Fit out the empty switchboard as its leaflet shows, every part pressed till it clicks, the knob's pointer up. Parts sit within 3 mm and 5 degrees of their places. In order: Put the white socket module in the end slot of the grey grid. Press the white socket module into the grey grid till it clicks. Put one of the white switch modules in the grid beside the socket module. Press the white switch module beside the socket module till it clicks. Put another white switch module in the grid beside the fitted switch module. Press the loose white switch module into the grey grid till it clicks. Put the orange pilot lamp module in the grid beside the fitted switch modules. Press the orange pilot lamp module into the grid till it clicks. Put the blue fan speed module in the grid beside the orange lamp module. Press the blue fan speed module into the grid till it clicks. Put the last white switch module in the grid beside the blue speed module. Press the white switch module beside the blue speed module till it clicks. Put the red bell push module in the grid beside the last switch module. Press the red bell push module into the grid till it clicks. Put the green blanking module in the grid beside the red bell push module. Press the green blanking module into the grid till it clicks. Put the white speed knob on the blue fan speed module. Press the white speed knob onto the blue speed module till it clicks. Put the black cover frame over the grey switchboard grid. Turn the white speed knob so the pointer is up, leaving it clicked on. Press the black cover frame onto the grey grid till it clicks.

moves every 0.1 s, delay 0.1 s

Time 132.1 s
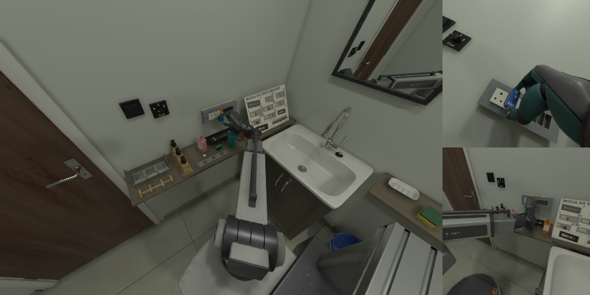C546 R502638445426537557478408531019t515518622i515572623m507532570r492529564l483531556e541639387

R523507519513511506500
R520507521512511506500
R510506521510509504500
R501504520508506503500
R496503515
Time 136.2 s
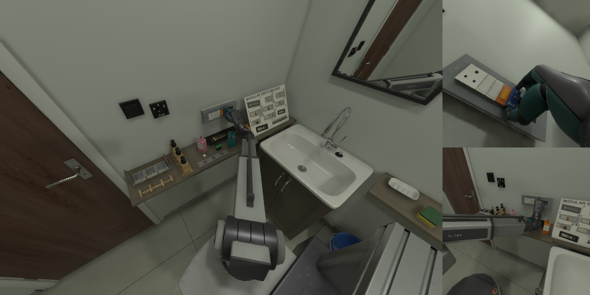C546 R505640467435510576495401510022t514516622i515574623m507532570r492529565l483531557e537656405

Ri500501500r500500499
Rt500497500i500503500
Rt501494500i500509500m500500503r500500503l500499504
Rt501496500i500510500m500501507r499501507l500500504
R499500501t501499500i500510499m500502509r499501505l499501507
R500500500t500502500i500507499m500502509r499500503l500500505
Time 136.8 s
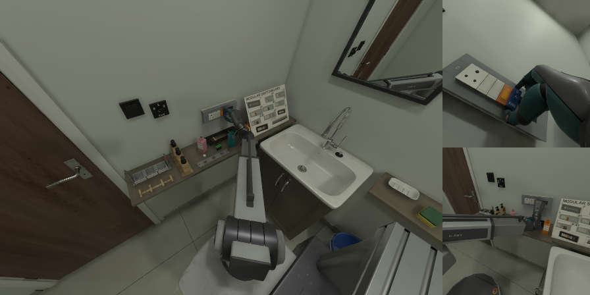C546 R505640467435510576495401509031t514511622i515581623m507532573r492529568l483531559e537656405

R504500493t500502500m499503509r500502507l500501507
R508500486i501500500m499502507l500501505
R508497486501500501500i500496500m500502504r500501503
R506493491503500503500m500501502r500500502l500501504
R504485496505500504500
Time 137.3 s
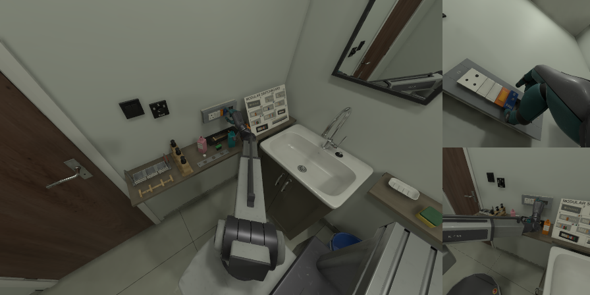C546 R508640462435509576496400509033t515513622i516585623m506536586r492531576l482532568e539656401

R502478499507500504500i500499500l500500502
R499483503505500503500l500500501
R495494507
R493499510
R491500513
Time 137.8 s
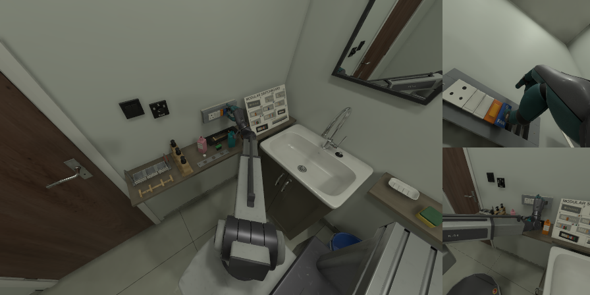C546 R509632462435500576501400501032t515513622i515583623m506536586r492531578l482532570e538653403

R489501514
R488501514
hold
R490500510t498500501
hold
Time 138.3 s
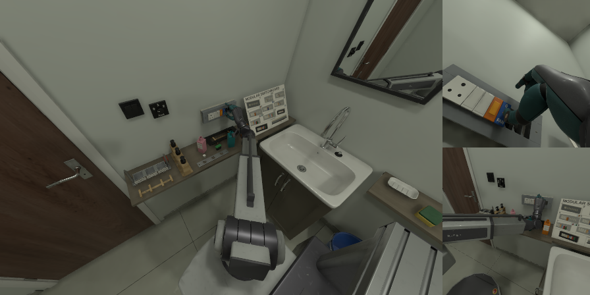C546 R509632465435502576500400503032t516513621i515583623m506536586r492531578l482532570e539653405

Rt498499501
R492500508t498498501i500494500
R498500496502502502500t499498501i500491501
R506501482501503502500
R512505464499502501500i500495500
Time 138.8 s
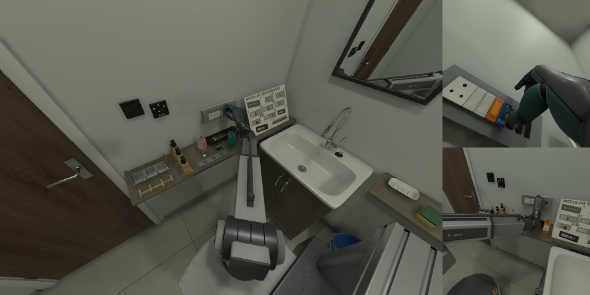C546 R507633463437503577500400504030t515512622i515576623m506536586r492531578l482532570e537653404

R514510451495500500500t500509499i500494499
R508515448491497499500t501516498i501489498m500499497r500500497l501500498
R501519451488494498500t500502500i500501500m500500501r499500500l500500501
R495522457486491497500t500500501m500500501
R492522464485490497500t499500501r500500501
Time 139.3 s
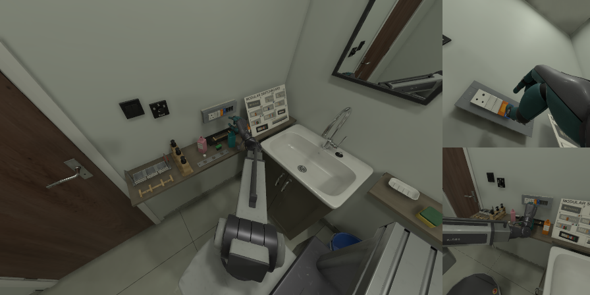C546 R512640438434514574499402518017t515520622i516569623m506536586r491531578l482532570e541653379

R489520472484489497500t500504499i500498500l501500500
R488519479483489496500t501512497i501488498m500499497r500499497l501500497
R487518486484489495500t500502500i499501500m500501500r500500499l501501500
R487516490484489495500m500500501
R486514493484489495500i499507501r500501501
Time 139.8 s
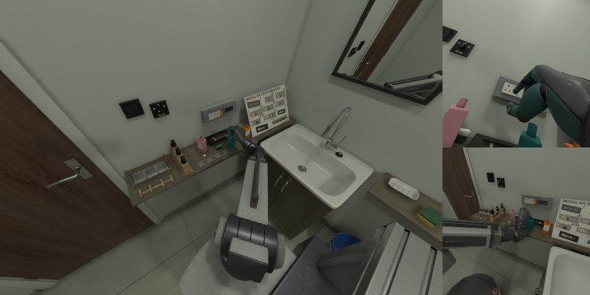C546 R506651425423537552487411543011t515526621i515568622m506536586r491531577l482532569e543651367

R485513496484490494500l500500501
R484513500484491494500t500499500
R484513502484492494500
R483513505484492493500
R482513507484492492500
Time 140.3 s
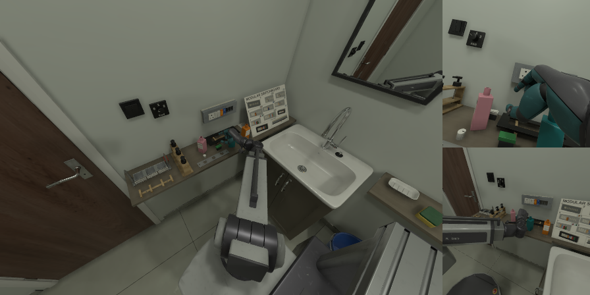C546 R498659423421556525470429564016t515523622i515572623m506536587r491532578l482532570e541646371

R481512510484493491500
R479512512484494491500
R477512515485495490500
R476512517485496490500
R474513522485497489500
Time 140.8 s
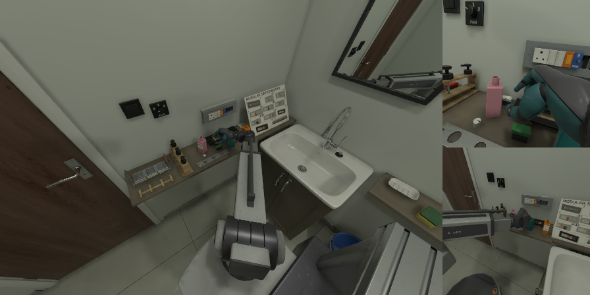C546 R487666428430571497452456576016t515523622i515572623m506536587r491532578l482532570e534641385

R472513526485497488500
R468514532486498488500
R467514536487499488500
R472513530490500490500
R480510519493500493500
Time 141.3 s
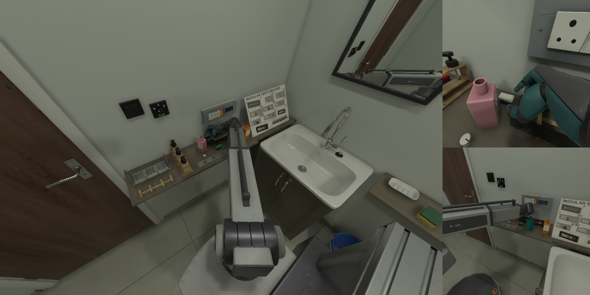C546 R472674442447580474443489581016t515523622i515572623m506536587r491532578l482532570e518636408

R489506508497501496500
R496504502
hold
R499501500
hold
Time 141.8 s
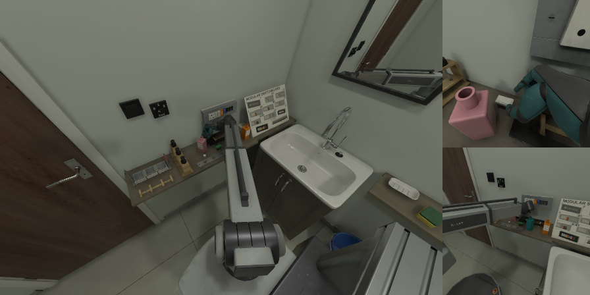C546 R469677445450582471443495582016t515523622i515572623m506536587r491532578l482532570e511636415

hold
hold
R495507498499499499500
R490513496
R489515495499499499500
R491514495
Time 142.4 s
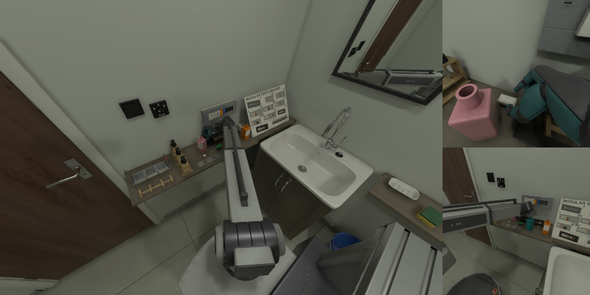C546 R466681444451582469442496582016t515523622i515572623m506536587r491532578l482532570e509638414

R492512496
R493509497
R496506498
hold
hold
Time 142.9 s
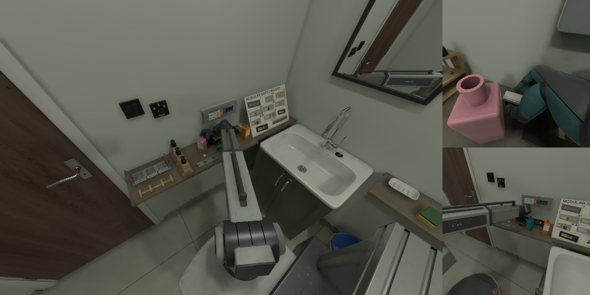C546 R463685442452582469442497582016t515523622i515572623m506536587r491532578l482532570e506643413

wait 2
R499501500t500502500i500496500
R499502500t500505500i500493499
Rt500505500i500493499
Rt500505500
Rt500504500i500499500
R499500500t500504500i500501500
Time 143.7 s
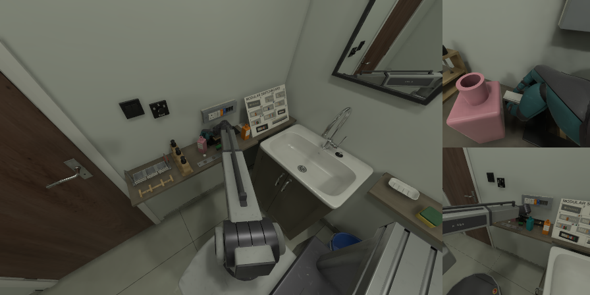C546 R463686442452582469442497582008t515528622i515565622m506536587r491532578l482532570e506643412

Rt500504500
R501498500499501500500t500505500
R506487501499503502500t500503499m500500499
R514476501500507504500t501509497i501492499m500499497r500499496l501499498
R528475501502512503500t502515493i503483496m500498496l502499496
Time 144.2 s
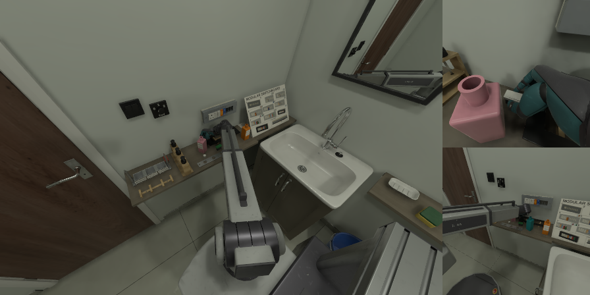C546 R464684442450581469444497583004t515532622i515567622m506536587r491532578l482532570e507642412

R540478502503516502500t502516493i503482495m500498496r500499496
R545477504504518501500t502516494i503481495m500498496r500499496l502499496
R546473506505518500500t502517494i502483496m500498496r500499496l501499496
R545470508506518500500m500499496r500499496l501499496
R545470509507518501500m500499496r500499496l501500496
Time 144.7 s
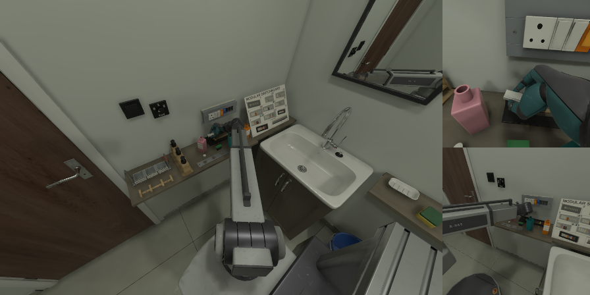C546 R484670444442581490469490595001t515533621i516565622m506533581r492530573l483531564e522632400

R547472508507519501500i502482495m501499496r500499496l501500497
R549476506506519501500m501499496r500499496l501500497
R552480503505519502500m500499496r500499496l500500498
R553487500503518502500
R552499495501517501500m500500497r500500496l500501499
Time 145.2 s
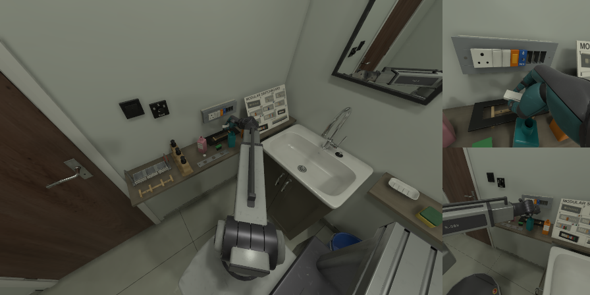C546 R510656449441579519503479598000t515533621i515565622m507532575r492528568l484530559e536624388

R550511490498516499500
R543525486495513499500
R535538485492509499500m500501498r500501497
R525547489490507500500
R517550494489505500500
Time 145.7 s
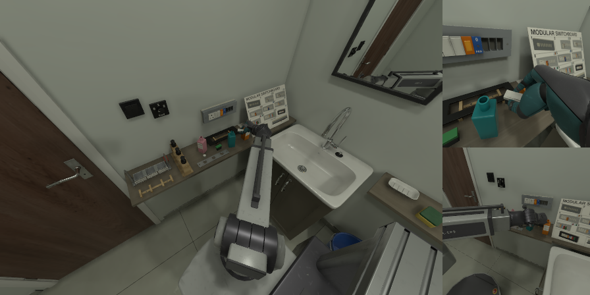C546 R534664443447580529527484595000t515533621i515565622m507532572r492529565l483531557e548629379

R509545498491502500500
R503535500494500501500
R500521501497500500500
R500510501
R499506501
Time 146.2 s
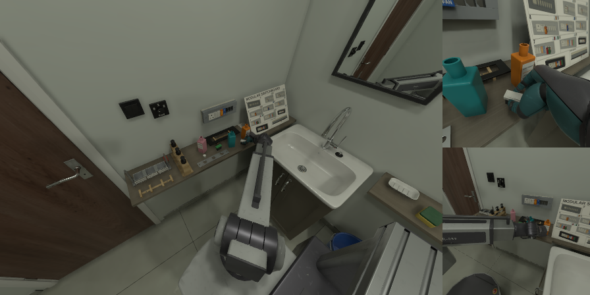C546 R539685441446582521531497595000t515533621i515565622m507533571r492529564l483531557e552642381

R499504500t501513496i502487497m500500499r500500499
R499502500t500504499i500496499m500500499l501500500
Rt500499500i500501500m500500501r499500500l500500499
Rm500500501r499500500l499500500
R499501501t500499500r500500499l500500501
Rt500499500i500501500r501500500
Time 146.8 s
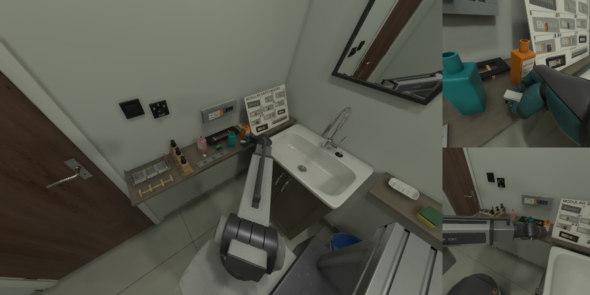C546 R539686441446582521531497595003t516532622i515567623m507533571r492529564l482531556e552643381

Rt500497500i500503500
Rt500496499i500505500
Rt500496500m500500502r499500502l500500502
Rt500495500m500500506r499501507
Rm500501505r499500505l500500508
Rm499502510r499502509l500500510
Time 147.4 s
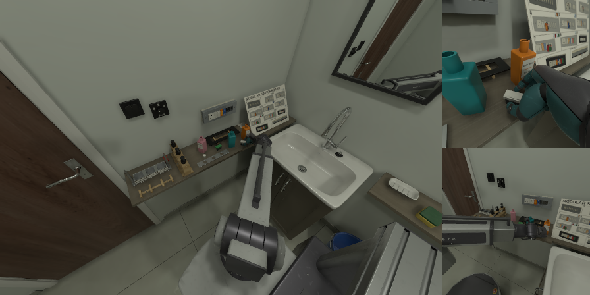C546 R539686441446582520531497595011t515527622i515572623m507533573r492529567l483531558e552643381

Rr499502507l500501509
Rm499502505r500502506
Rm500501503
R499499500t500496500i500503500m500501503r500500501l500501502
R499490500501499498500t500492500i500507500m500501503l500501502
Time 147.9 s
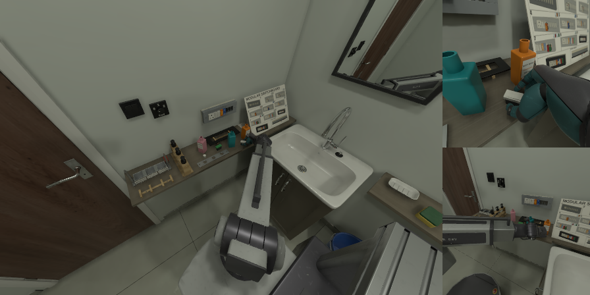C546 R539686441446582520531497595014t515524622i515572623m506535584r492532578l482532569e552643381

R498481498503496496500t500489500i500509500m500501502
R498482495503492493500t500490500i500509500
R498486492503488490500
R498491492502486488500m500500501
R498492493502485488500
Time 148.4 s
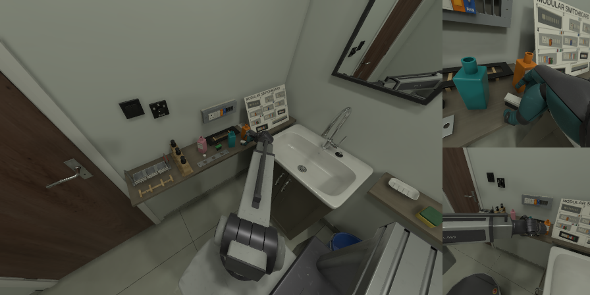C546 R539679438454587518517489598033t515512622i516583623m506536586r491532578l482532570e551637379

R497493495502485489500
R497494496503485489500
R497494497503485490500
R498495497502485490500
R498495498502485490500
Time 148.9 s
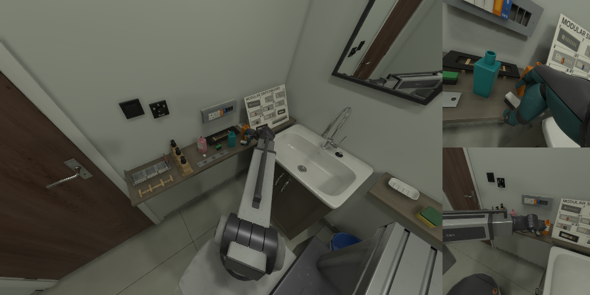C546 R539676435469594511487484598034t515511622i516584623m506536587r491532578l482532570e552632380

R498496499503485490500
R498496499503484490500
R497496500503484490500
R497496500503484490500
R498497500503484491500
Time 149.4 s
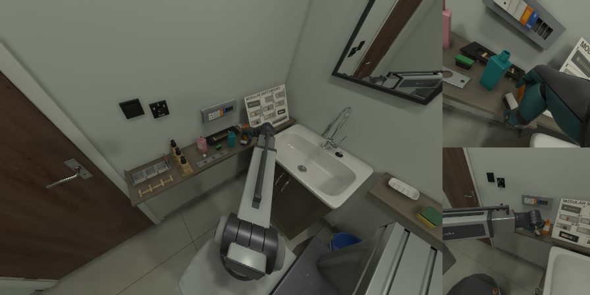C546 R539674434484598510457484589034t515511622i516584623m506536587r491532578l482532570e553628383

R498497501503484491500
R498497502503484491500
R498497502503484491500
R498497503503484492500
R497498503503484492500
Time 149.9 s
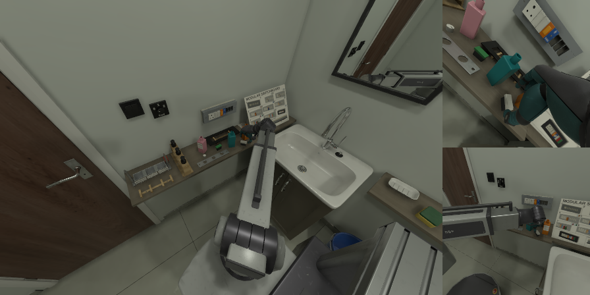C546 R539672435498599513430489571034t515511622i516584623m506536587r491532578l482532570e553624387

R498498504503484493500
R498498505503483493500
R499499507503483493500
R499501509503483493500
R499503510503484494500
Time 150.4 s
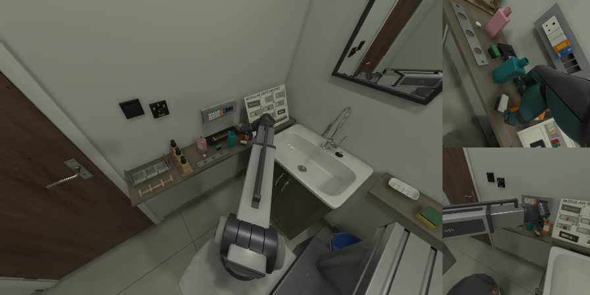C546 R538671437506598520411496546034t515511622i516584623m506536587r491532578l482532570e553622394

R499507509502488496500
R499510507500492498500
R499508504499496499500
R499504502
R499502501
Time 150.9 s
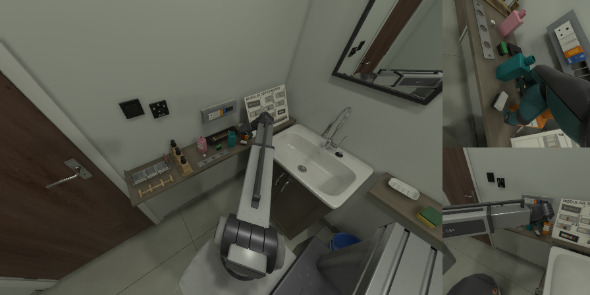C546 R538675441507597523405500530034t515511622i516584623m506536587r491532578l482532570e554624401

hold
hold
hold
R499509501500499500500
R500517502
R501519502
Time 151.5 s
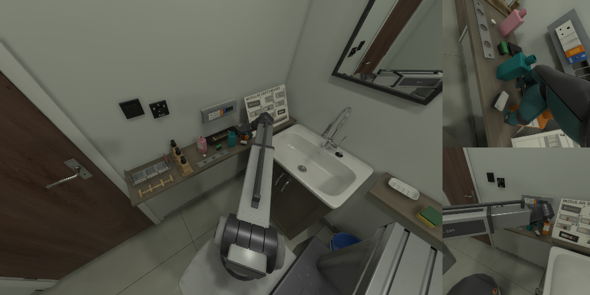C546 R538676441507597523404500530034t515511622i516584623m506536587r491532578l482532570e554625401

R500516501
R499514501
R499512501
hold
R499502500
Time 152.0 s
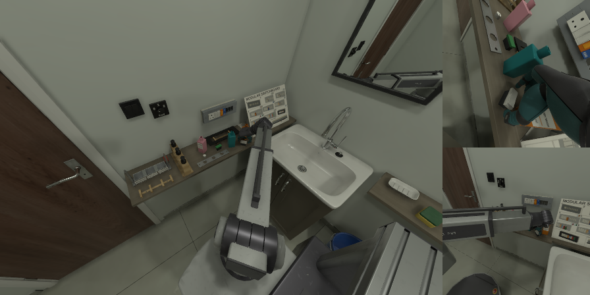C546 R539685441507597523404500529034t515511622i516584623m506536587r491532578l482532570e555633402

hold
hold
R500501500i500495500
R500502500t500503500i500492500
R499502501i500491500
Rt500503500
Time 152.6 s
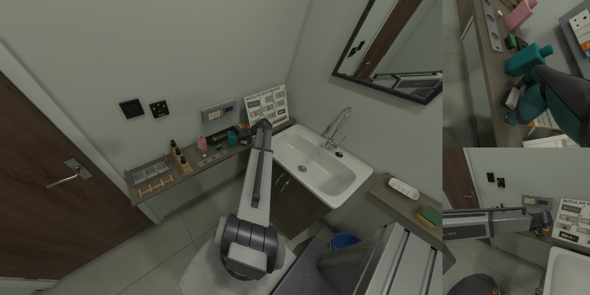C546 R539686441507597523404500529030t515512622i516578623m506536587r491532578l482532570e555633402

Rt500503500i500495500
Rt500503500
Rt500503500
R499497500i500498500m500500499
R499484500501502500500t501510499i501490499m500499497r500499496l501500498
R499469500502506501500t501518497i501482497m500498496l501499496
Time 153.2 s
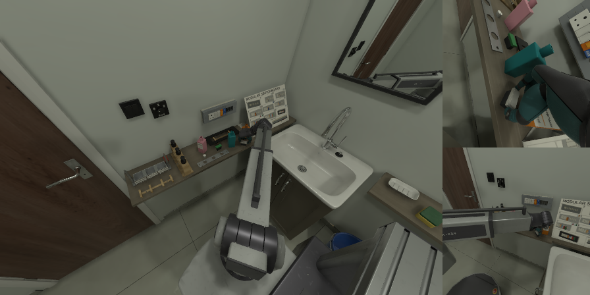C546 R539685441507597523404500529024t515516622i516573623m506536587r491532578l482532570e555633402

R499460500498514506500t501519496i502481497m500498496r500499496
R499460500493522510500t501521495i502480496m500498496r500499496l501499496
R499468501490525513500i503480496m500498496r500499496l501500496
R498478502489525515500m500499496r500499496l501500496
R498485503487525516500m500499496r500499496l501500496
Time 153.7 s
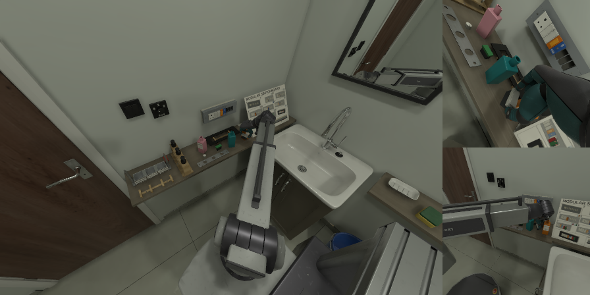C546 R538667441500599515417492556020t515517622i515572623m507533581r492530573l483531564e555619398

R498489503487524516500m500499496r500499496l501500496
R498491503486524516500t502520495m500499496r500499496l500500496
R498493502486524516500m500499496r500499496
R498494502486524516500m500499496r500500496
R498495503486523516500
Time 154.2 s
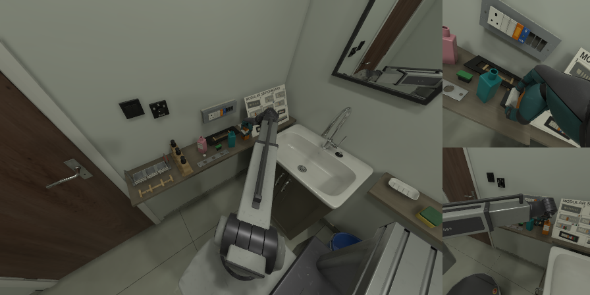C546 R537661441473596496453491588019t515518622i516572623m507532575r492528567l483531558e557617398

R498495503486523516500m500501498r500500497
R498496503486523517500
R498496502486523517500m500501498
R498496503486522517500
R497496503485522517500
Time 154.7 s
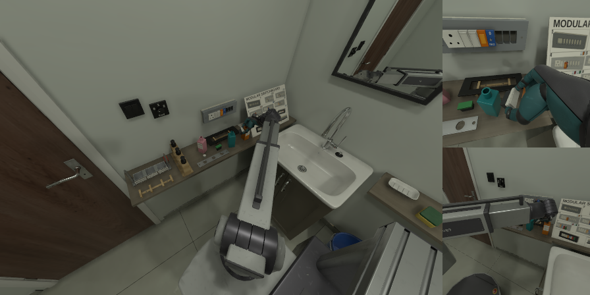C546 R535658442442581490495508600019t515518622i516572623m507532571r492528565l483531557e559618396

R496497503485522517500
R495496502485522517500
R495496502485522518500
R495496503485522518500
R495496503485522518500
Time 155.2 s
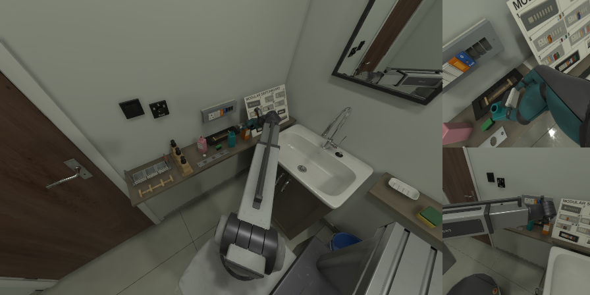C546 R533655444417556500527539588019t515518622i516572623m507532570r492528565l483531557e559619394

R494495503485521518500
R493495504485521518500
R492495505484521518500
R491494505484521518500
R490493505485520519500
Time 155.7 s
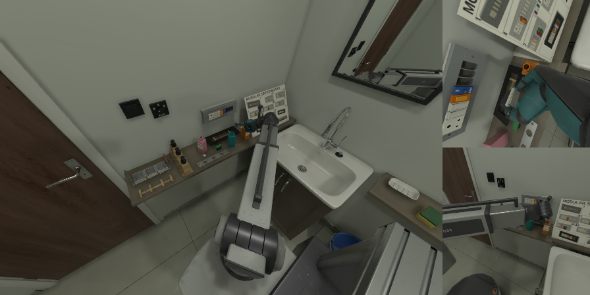C546 R530652446407529524538571559019t515518622i516572623m507532570r492528565l483531557e556619392

R489492506485520519500
R488491509484520519500t503520495r500501498
R486490511484519520500
R482489515484519520500
R479488518484518519500
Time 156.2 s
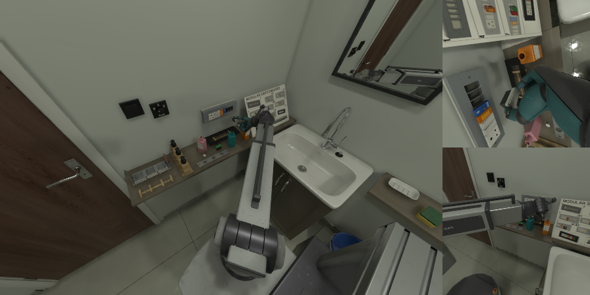C546 R524646451415508552523595523019t516518622i516572623m507532570r492529564l483531557e550617392

R481490520486514516500
R484494519490509512500
R489497515494505507500
R492499510
R495500506500500500500
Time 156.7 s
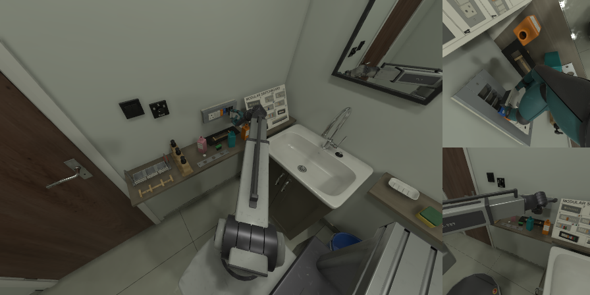C546 R516642461428502569501600498019t516518622i516572623m507532570r492529564l483531557e543614400

R497501504
R498500503
R498500503
R498500502
hold
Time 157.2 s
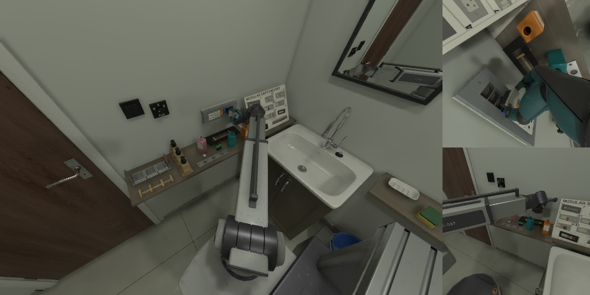C546 R515642463428501569500600498019t516518622i516572623m507532570r492529564l483531557e542614402

hold
R495499505501501500500
R491498509
R491498509501500500500
R494499507
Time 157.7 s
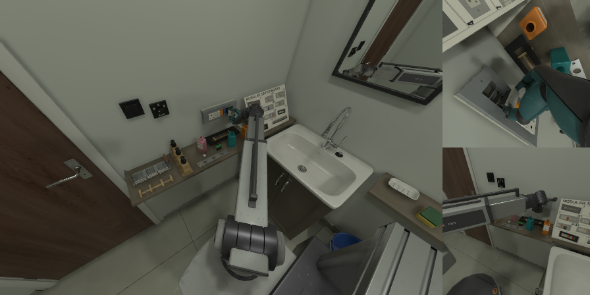C546 R513642465428501570500600499019t516518622i516572623m507532570r492529564l483531557e540614404

R497500505
R498501504
R498502505
R498502505
R497501505
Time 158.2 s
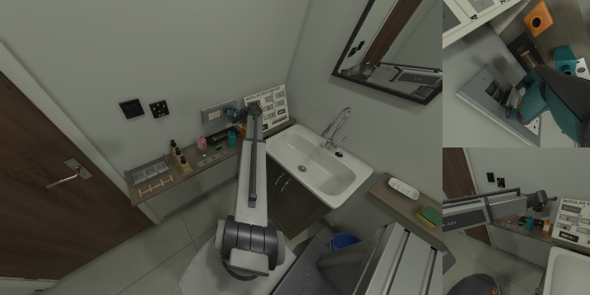C546 R512642468428500569500600500019t514518621i516572623m507532570r492529564l483531557e539615406

R496500504
R496500504
hold
hold
R500500498
R504500493
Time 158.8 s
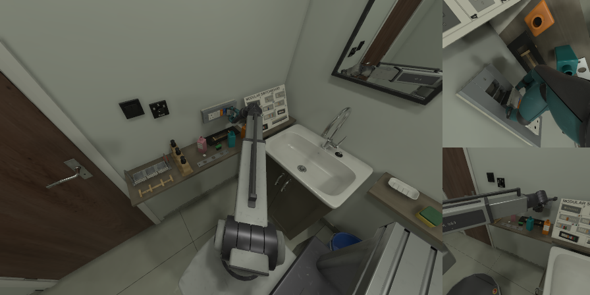C546 R512642468428500569500600500019t514518621i516572623m507532570r492529564l483531557e539615407

R504500493
R503500495
R501500497
R500500499
hold
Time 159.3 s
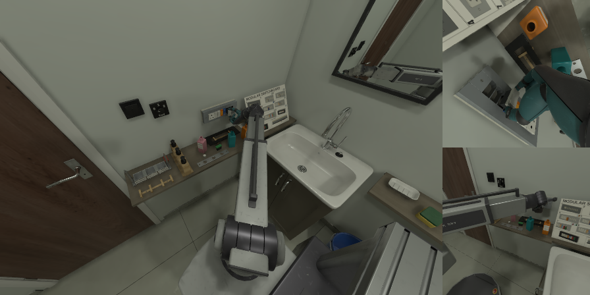C546 R514642465428500569500600500019t516518621i516572623m507532570r492529564l483531557e541615403

hold
hold
R498499502499500500500
R497498503498500500500
R495498505
R495500506
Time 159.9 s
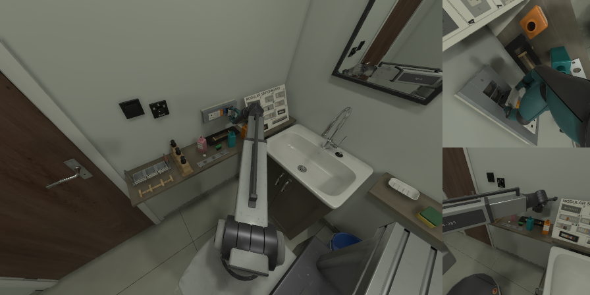C546 R513641465428501569500600498019t516518621i516572623m507532570r492529564l483531557e541614404

R497501505
R499501504
R499501504
R499502504
R498501503
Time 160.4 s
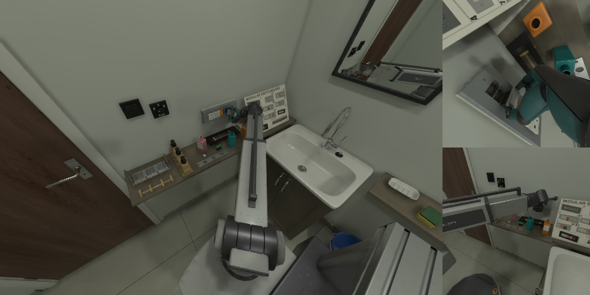C546 R512641467428501569500600498019t515518621i516572623m507532570r492529564l483531557e540614406

R497500503
hold
R497500503
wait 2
R496500505
R495500506t504519497
R495500506
R495500507
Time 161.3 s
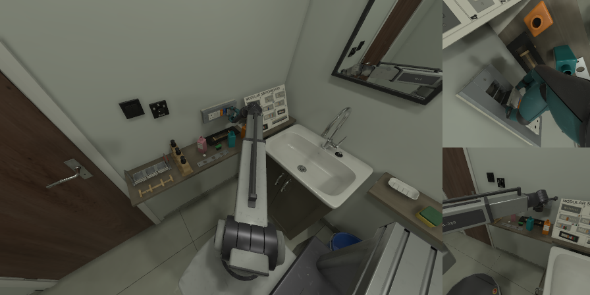C546 R512642468428501569500600498019t514518621i515572623m507532570r492529564l483531557e539614407

hold
R497500503499500499500
hold
hold
R503500495
